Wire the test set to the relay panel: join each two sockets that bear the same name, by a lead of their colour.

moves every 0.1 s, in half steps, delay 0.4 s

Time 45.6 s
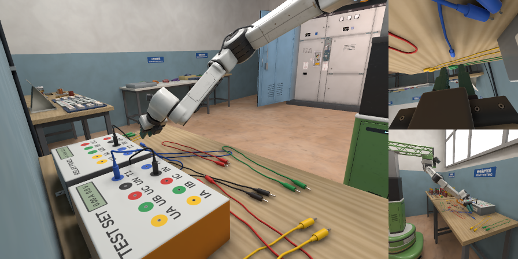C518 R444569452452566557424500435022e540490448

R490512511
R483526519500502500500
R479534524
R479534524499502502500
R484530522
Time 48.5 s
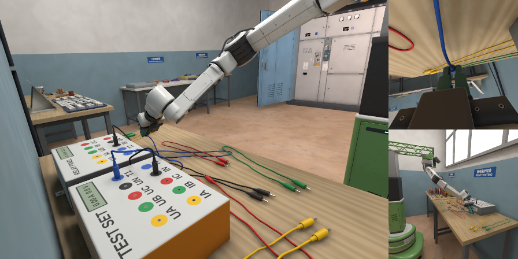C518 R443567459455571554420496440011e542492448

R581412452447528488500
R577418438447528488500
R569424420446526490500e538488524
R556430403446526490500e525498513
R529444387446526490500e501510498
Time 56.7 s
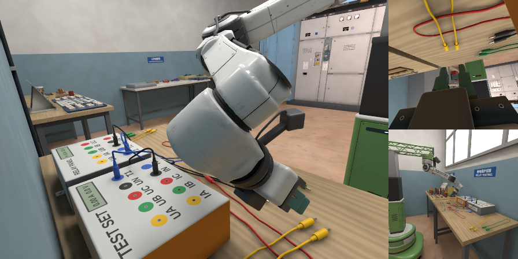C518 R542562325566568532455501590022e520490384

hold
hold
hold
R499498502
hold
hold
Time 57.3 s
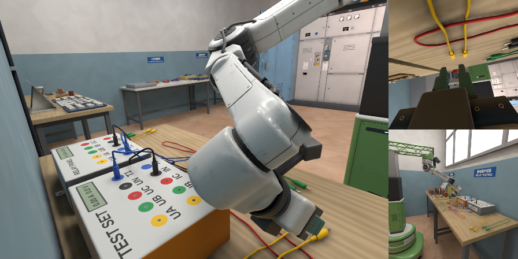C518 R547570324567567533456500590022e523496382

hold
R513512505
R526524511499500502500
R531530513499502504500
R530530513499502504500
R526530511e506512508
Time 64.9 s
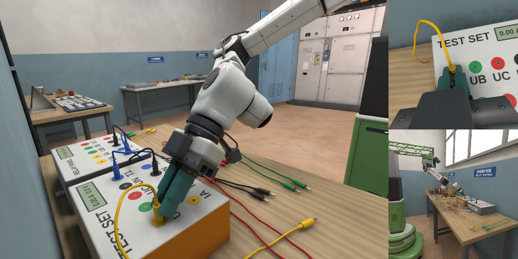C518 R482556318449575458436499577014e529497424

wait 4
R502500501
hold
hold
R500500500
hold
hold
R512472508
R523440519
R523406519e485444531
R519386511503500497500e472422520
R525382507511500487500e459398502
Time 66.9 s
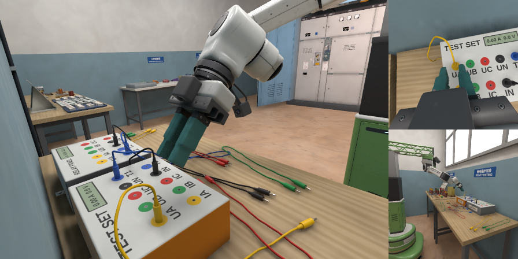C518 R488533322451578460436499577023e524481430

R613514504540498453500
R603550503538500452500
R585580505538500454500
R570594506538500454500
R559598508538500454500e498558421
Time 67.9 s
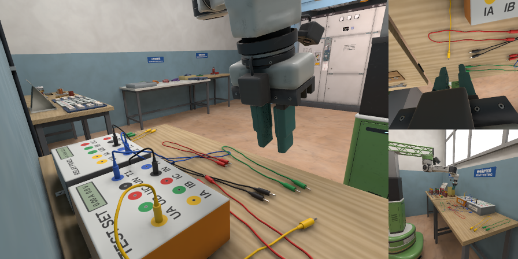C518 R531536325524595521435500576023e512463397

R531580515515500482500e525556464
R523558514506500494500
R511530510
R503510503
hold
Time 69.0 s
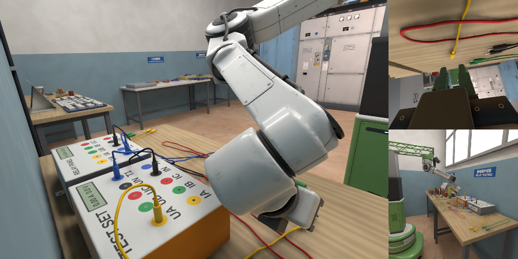C518 R545570330556567548435500576023e520489376

R521532518
R516528514
R510520508
R503512503
hold
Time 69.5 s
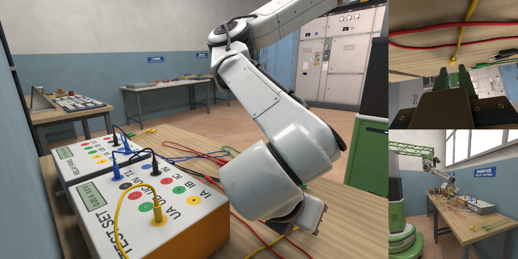C518 R550576334556567548435500576023e522493380

hold
R500500500500500500478
hold
hold
hold
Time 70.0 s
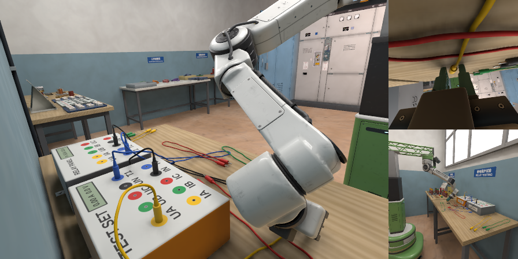C518 R552581336556568547435501576023e523496381

hold
hold
hold
hold
R495468507499498502500e487476512
R486434516499498504500e474452531
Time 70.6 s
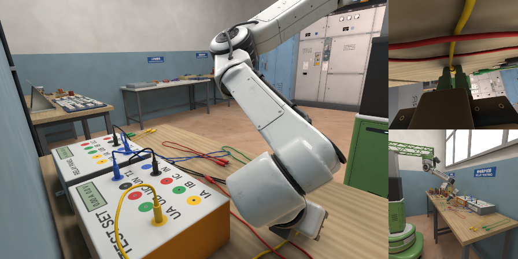C518 R552581336556568548435500576012e523496381

R465412534493498508500e466434560
R448410552487494512500
R433416563480490521500
R427426568476488525500
R422434572473488529500
R418440575471486528500e515424626
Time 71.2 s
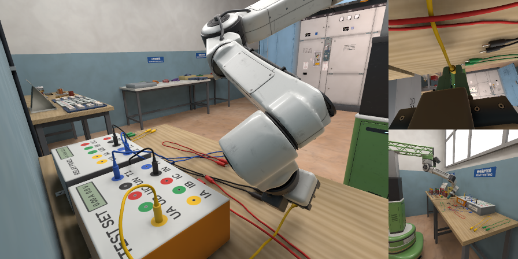C518 R547567341552572546434500575012e518488388

R418446577469486527500e531432630
R416450576469486527500e545440630
R413452577467486527500
R411454577467486527500
R408458574466488524500
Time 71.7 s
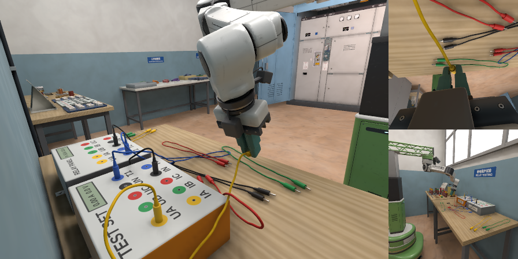C518 R527549359528591530425501567012e517467419

R405460570466486524500e579486594
R398462566466486524500e574494577
R395462558464486523500e567506562
R388464545462488523500e549522541
R382466533463488521500e527526520
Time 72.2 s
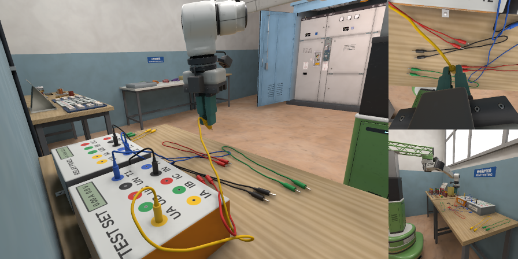C518 R503537379503600502418501557012e533456451

R377470512463486521500
R374476489463486521500
R376488467462486518500
R381502452464488517500e446562436
R393528443470490513500e439556421
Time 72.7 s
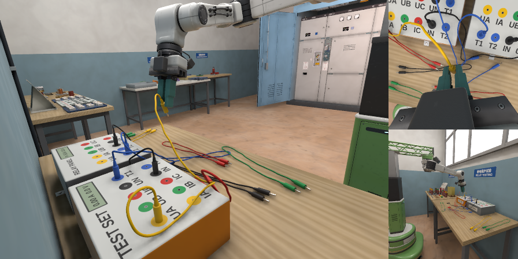C518 R474528392485594469411501546012e548459465

R407552439478492509500e440552411
R431578448487496506500
R456592461495498502500
R476586477
R492570487
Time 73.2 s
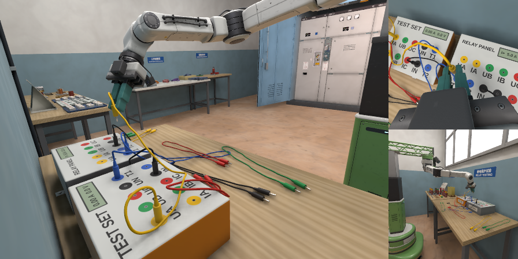C518 R443529382478577440406501535012e537473452

R498540493
R501514498
hold
hold
hold
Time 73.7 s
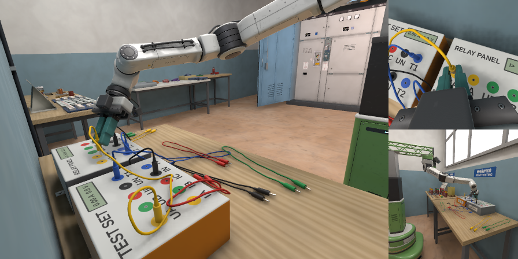C518 R434549375478574436406501534012e529486434

R502508501
R501516503e498502495
R499516502
R498510499
R501510498
R500510500
hold
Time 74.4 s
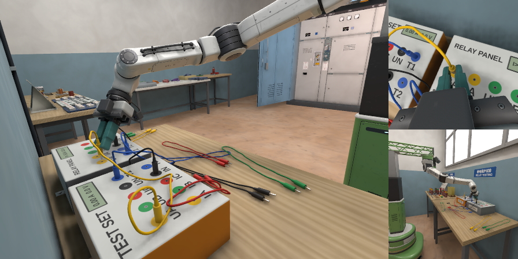C518 R434551376478574437406501534012e528487433

hold
hold
R503510499
R502520501
R502530501
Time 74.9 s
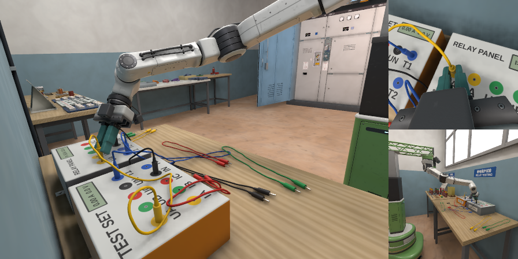C518 R434554376477574437406500534012e528488432

R502532501
R502530501
hold
R503512499
R503502499
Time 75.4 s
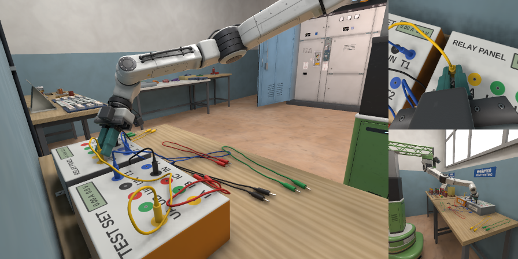C518 R434556376477573436406500534012e528489430

R503498499
R503496499
hold
hold
R501498498
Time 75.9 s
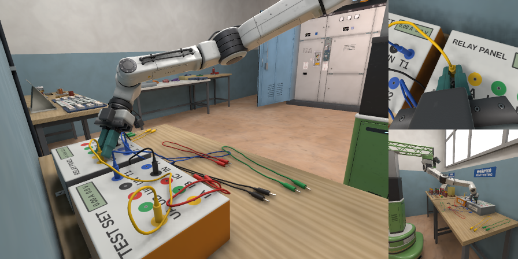C518 R434557376477573436406500534012e528490430

R501500498500500500510
hold
hold
hold
hold
hold
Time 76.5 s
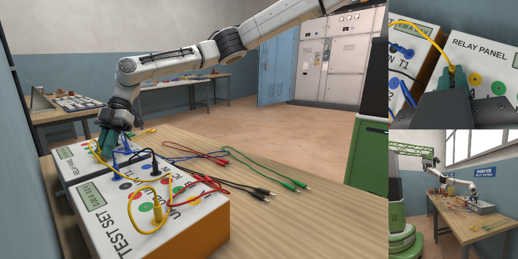C518 R434557376477574437406500534012e528490430

R501498503
hold
hold
R500500500
hold
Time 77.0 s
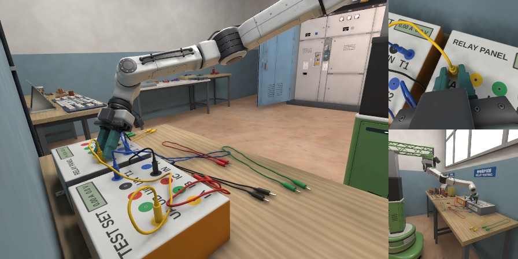C518 R434557375477574437406500534022e528490430

hold
R505472515e504482525
R512442527e511470548
R516410527e515458560
R519394513501502498500e517450559
R528392510508510494500e522432565
R543406509518520491500e520426562
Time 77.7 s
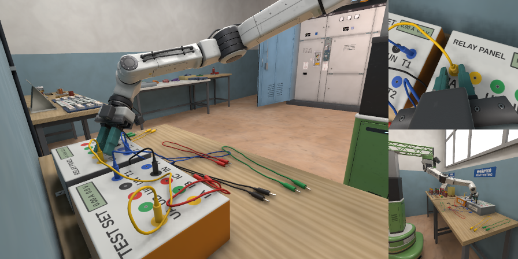C518 R434553377477574437406500534022e529488432

R555434507526528488500e523422555
R562460505527536484500
R568480505528540480500
R573492503529540478500
R576504501528542474500
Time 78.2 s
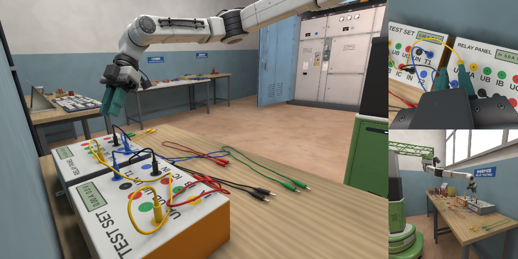C518 R442528381474580447410500544022e534473449

R576510501527542471500e484454486
R578514500523542470500
R581518499521542469500
R579522498518542466500
R577526498517542464500
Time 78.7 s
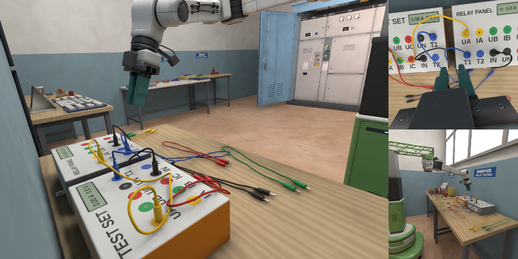C518 R461525382478595479432500573022e536457454

R578528496515542463500e480500474
R578532496513540464500e484506479
R574534494509540463500
R573538492505542462500
R571538491503542461500
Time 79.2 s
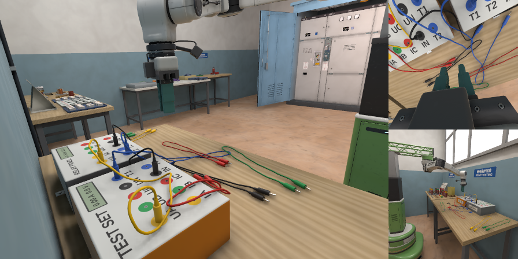C518 R482531382503600501464500593022e531452449

R569540491501540462500
R565542489496540463500
R563544489494542462500e517552512
R560546487492542463500e524556517
R556548486489540464500e529562519
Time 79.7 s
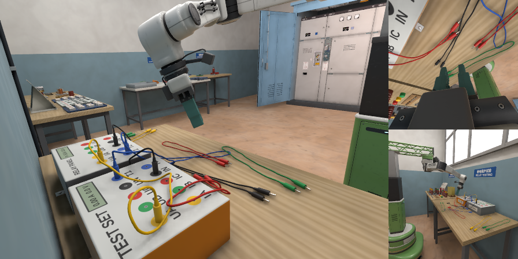C518 R501540380537593499502500600022e529458446

R555550483485540465500e536570519
R553552483484540467500
R552560480485538471500
R552568478485530478500
R544562477490518486500
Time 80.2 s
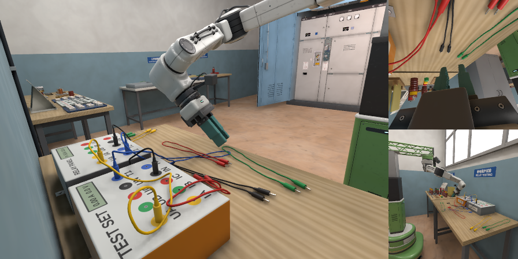C518 R518553377562574474538500592022e534472449

R532548482496508494500
R516528491
R505510498
hold
hold
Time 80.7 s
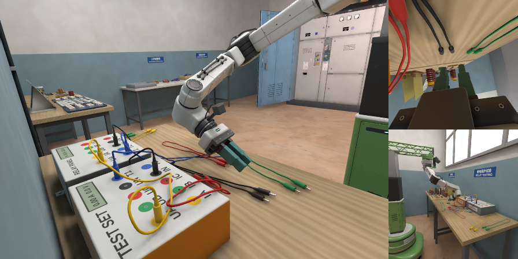C518 R530568371566556450561500579022e545492452

hold
R513512492500500500497
R526524481
R531530477
R529528478
R526526481500502500500e503512492
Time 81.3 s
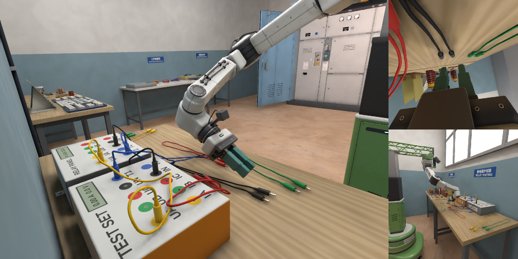C518 R532571370565556449561500579022e547494452

R520526486
R512518491
R504512495
hold
hold
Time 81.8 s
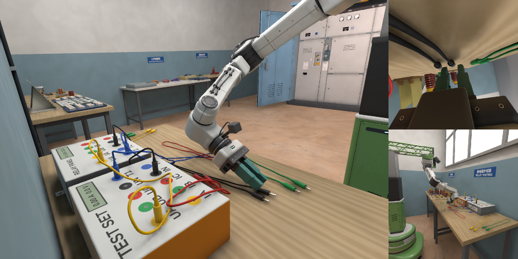C518 R539579365565556449562500578019e548499450

R500500500502500501482
hold
hold
hold
hold
hold
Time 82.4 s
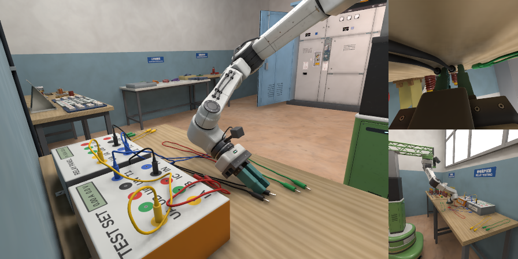C518 R540581364565556449562500578019e548500449

hold
hold
hold
hold
R497466501499498502500
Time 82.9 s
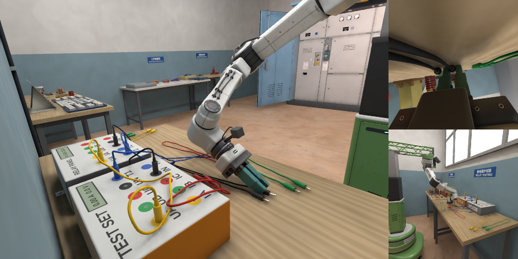C518 R540581364565557449562500578011e548500449

R490430503502498507500
R476404507508494520500
R463396508514490533500
R452396511516486544500
R444402514519484549500
R436406518520484552500e471380509
R429408520520484552500e479386505
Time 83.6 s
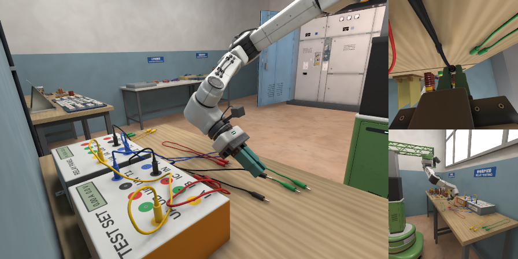C518 R536566365560565453559503580011e547491453

R420414516520484552500e479398493
R410424508520484552500
R399438492520484552500
R390450474521484554500
R389466459521484554500
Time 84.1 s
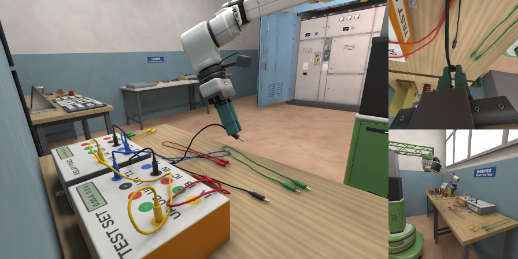C518 R520540369528592474544511589011e539461458

R389478448519484553500e448482426
R391492442519484553500e446498417
R393508437521484554500e447516411
R399532437519486549500e452544407
R407552439515488541500e460560414
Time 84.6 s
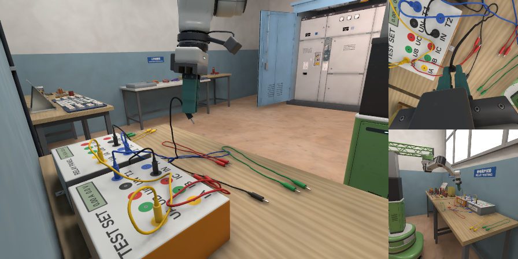C518 R492527364484599494524510596011e530445447

R430578452510492527500
R453594464e484578443
R477592481e494566464
R491574495e499550478
R499542502500500500500
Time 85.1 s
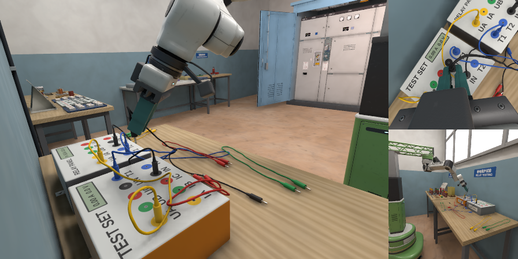C518 R466533347445584504509501600011e517451425

R502516501
hold
hold
hold
R499502502
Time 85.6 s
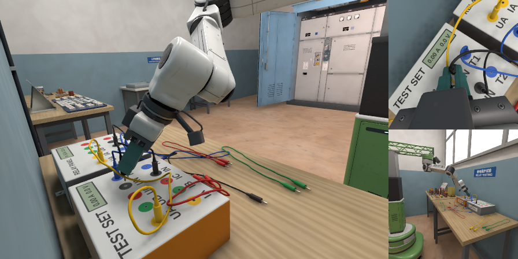C518 R461550344443582504509501600011e515465416

R499508502
R499514502
R500514500
R500512500
R500510500
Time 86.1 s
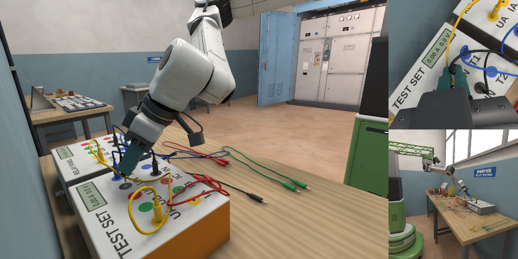C518 R461550344443582504509501600011e515465415

R500510500
hold
hold
hold
R501512503
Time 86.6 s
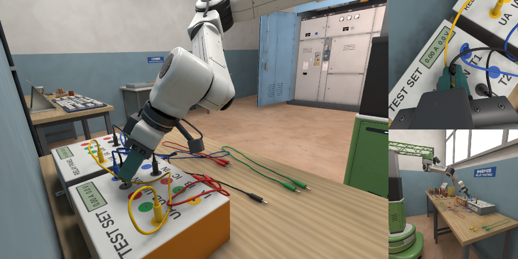C518 R461554344443582504509501600011e516468415

R501520503
R502528501e501514492
R502530501
R502524501
hold
R501514503
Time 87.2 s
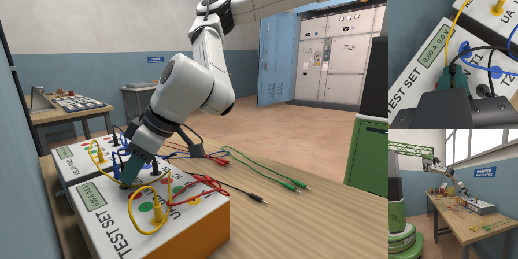C518 R461556344442582504508501600011e516470415

R501504503
R501500503
R501498503
hold
hold
